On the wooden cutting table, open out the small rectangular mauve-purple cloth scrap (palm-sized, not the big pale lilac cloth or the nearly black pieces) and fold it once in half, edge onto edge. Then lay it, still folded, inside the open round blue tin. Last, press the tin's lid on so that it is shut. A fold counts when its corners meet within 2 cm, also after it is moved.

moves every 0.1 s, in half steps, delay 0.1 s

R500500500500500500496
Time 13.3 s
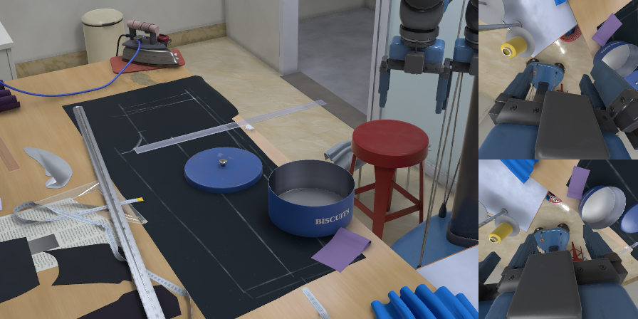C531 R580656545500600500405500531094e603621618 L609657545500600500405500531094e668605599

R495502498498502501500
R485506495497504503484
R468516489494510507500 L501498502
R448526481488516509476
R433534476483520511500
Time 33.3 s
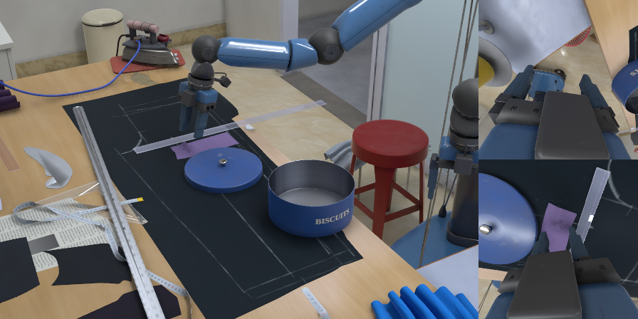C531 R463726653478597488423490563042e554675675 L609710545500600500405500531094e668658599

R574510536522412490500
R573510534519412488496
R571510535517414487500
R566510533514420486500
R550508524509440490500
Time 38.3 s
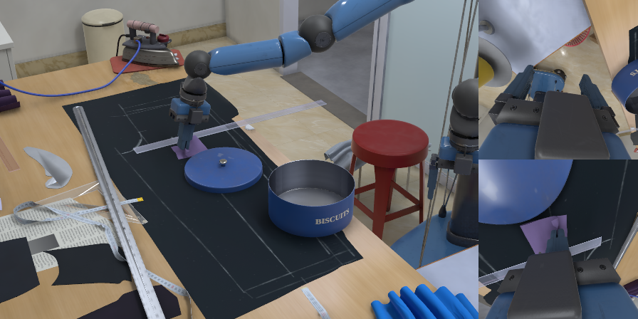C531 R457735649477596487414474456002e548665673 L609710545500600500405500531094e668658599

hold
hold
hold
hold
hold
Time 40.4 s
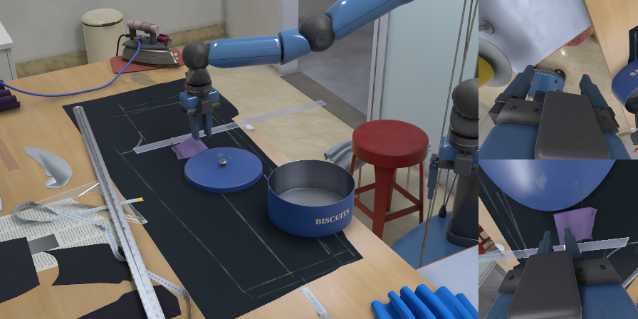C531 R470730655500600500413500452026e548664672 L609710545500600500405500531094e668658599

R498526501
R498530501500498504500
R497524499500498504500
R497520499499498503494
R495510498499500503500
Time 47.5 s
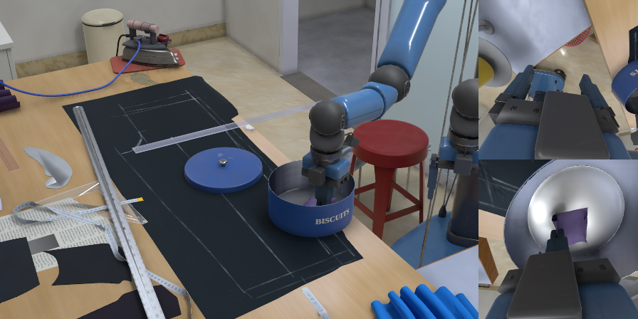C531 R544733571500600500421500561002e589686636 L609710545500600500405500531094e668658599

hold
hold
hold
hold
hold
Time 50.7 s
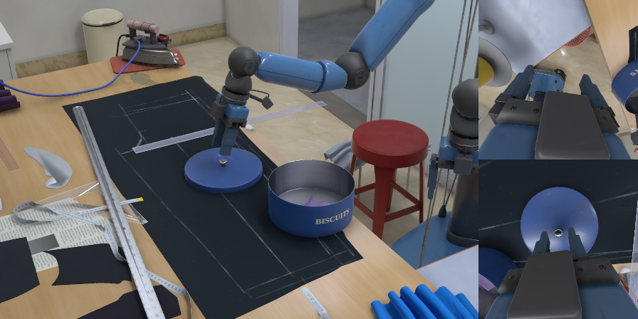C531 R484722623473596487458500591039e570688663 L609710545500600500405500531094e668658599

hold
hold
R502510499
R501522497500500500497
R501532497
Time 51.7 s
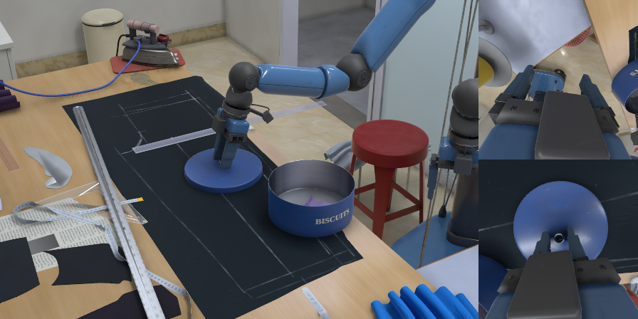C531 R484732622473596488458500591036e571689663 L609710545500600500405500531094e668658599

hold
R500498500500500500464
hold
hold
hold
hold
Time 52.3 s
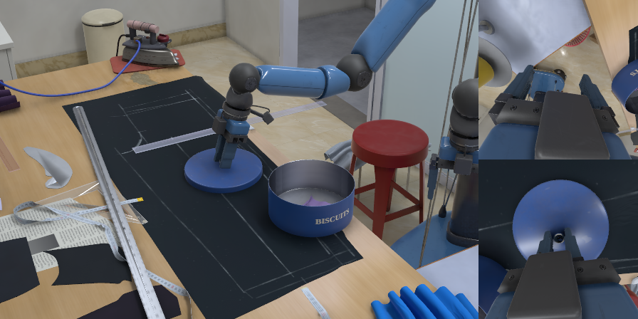C531 R484732622473596488458500591027e572689663 L609710545500600500405500531094e668658599

hold
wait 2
R503488497
R508472493498498501500
R516452485500496500500
R523434481500494500500
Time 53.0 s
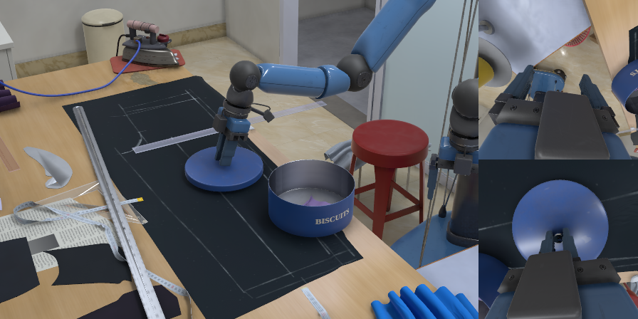C531 R485730621473595487458500591020e572689663 L609710545500600500405500531094e668658599

R526422477500494500500
R529424476500492500500
R537430469500490500500
R545440461500488500500
R556462451499486498500
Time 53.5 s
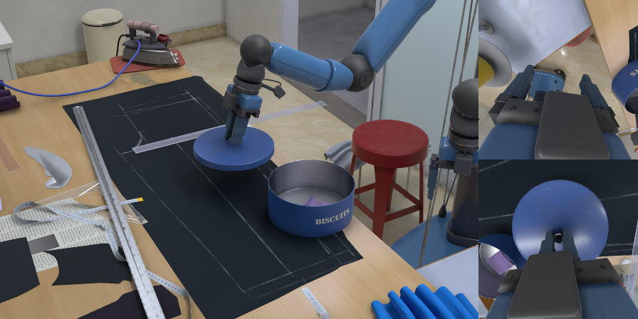C531 R492712616474595486452500588020e572688659 L609710545500600500405500531094e668658599

R564482443501484497500
R568496438502482499500
R570502437500482500500
R571502439499482498500
R569502439499482498500
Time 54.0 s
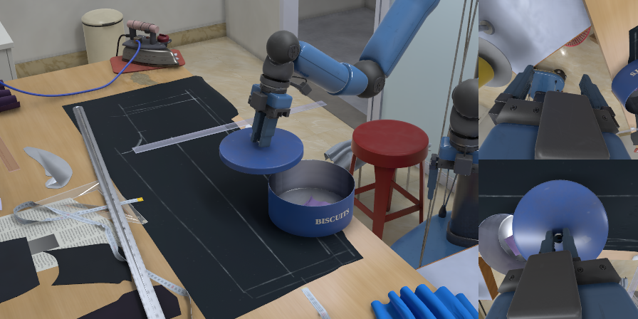C531 R510706599477596482438500579020e579689652 L609710545500600500405500531094e668658599

R569502439498482501500
R571502439498482501500
R568502442500484500500
R559502447500484500500
R543500462498488501500
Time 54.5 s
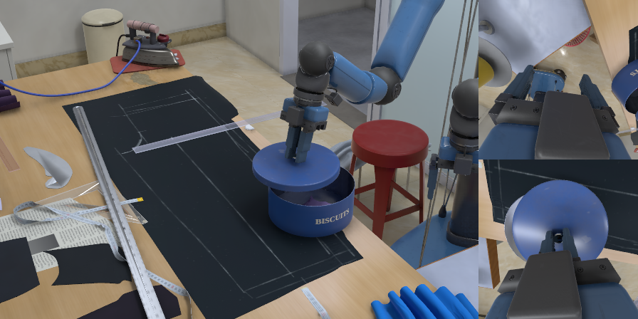C531 R528707583480596478427500568020e587691646 L609710545500600500405500531094e668658599

R527500477498494501500
R513498489
hold
hold
R501498502500498500500
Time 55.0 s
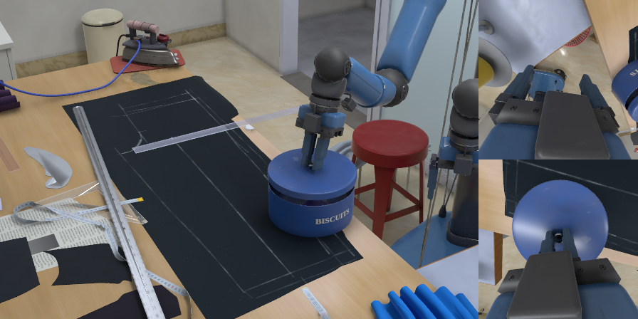C531 R536707575481595476422500563020e590691643 L609710545500600500405500531094e668658599

R501498502
hold
hold
hold
R501508502
R501516502
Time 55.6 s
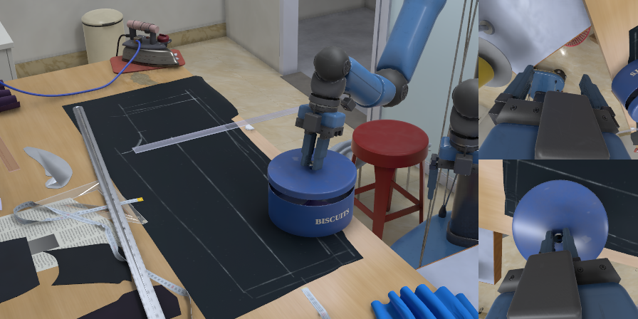C531 R536707576481595476421500562020e590691644 L609710545500600500405500531094e668658599

R499520503
R501520502
R501520502
R500516500500500500510
R500510500
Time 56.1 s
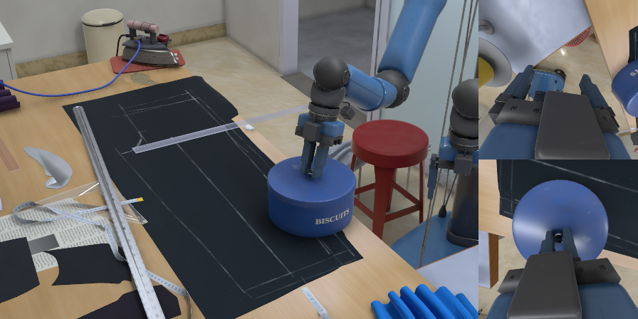C531 R536713576481595476422500562020e592693645 L609710545500600500405500531094e668658599

hold
hold
hold
hold
R500504500
R500512500
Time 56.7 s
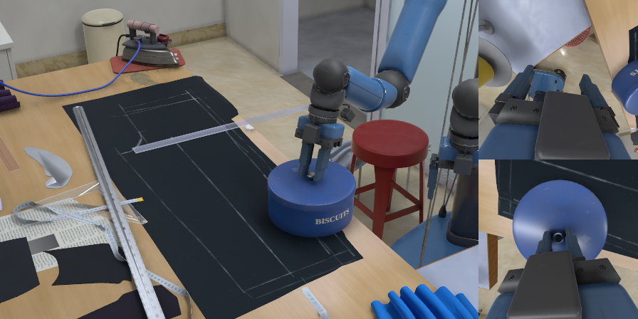C531 R536714576481595476422500562030e592693646 L609710545500600500405500531094e668658599

R501518502
R501522502
R501528502
R501534502
hold
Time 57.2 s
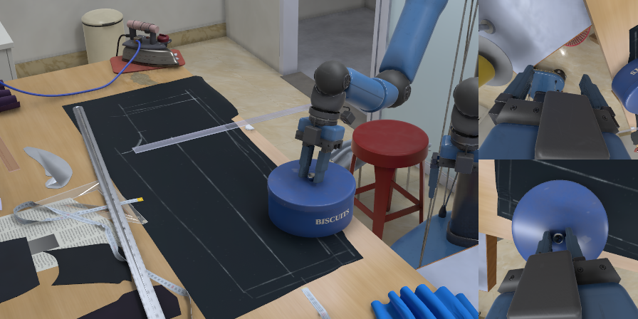C531 R536715576480595475422500562030e592694646 L610709545500600500405500531094e668658599

R501534502
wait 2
R501524502
R501512502
R500490500498500501500
R500466500493500505503
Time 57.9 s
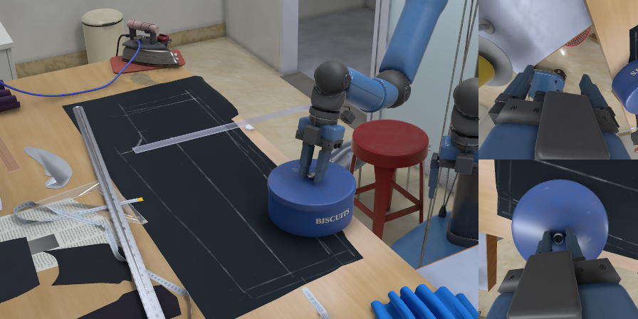C531 R536715576481595476422500562030e592694646 L610709545500600500405500531094e668658599

R503440503488500509500
R508432510486500509520
R517428521486500509500
R525426531489500511534
R526434535489500511500
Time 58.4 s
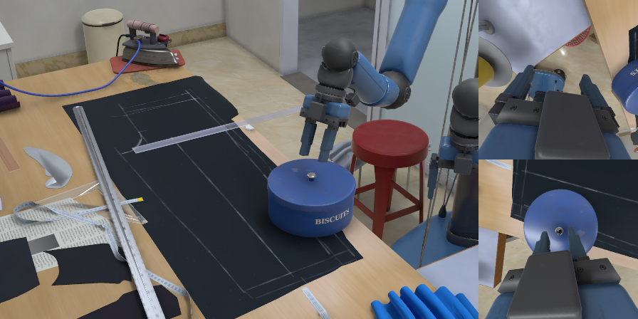C531 R538700578474590466421501562046e593695648 L609709545500600500405500531094e668658599

R525442533488500509510
R520458524490500506500
R512474515493500505500
R505488507497502503500
hold
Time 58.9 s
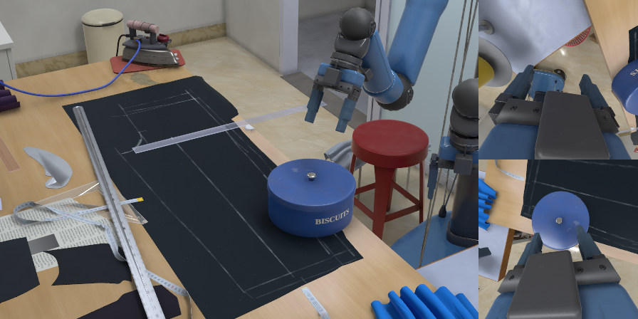C531 R544686586467584458421500562070e596698651 L609709545500600500405500531094e668658599

hold
hold
hold
hold
hold
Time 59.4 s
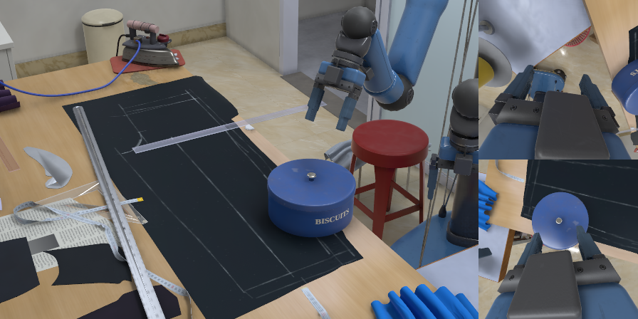C531 R544686586466584458422500563070e596698651 L609710545500600500405500531094e668658599

hold
hold
hold
hold
hold
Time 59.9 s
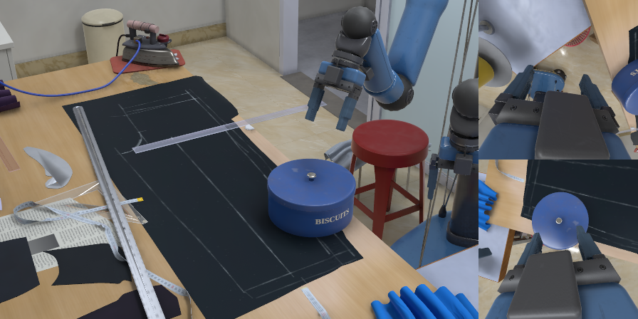C531 R544686586466584458422500563070e596698651 L609710545500600500405500531094e668658599

done
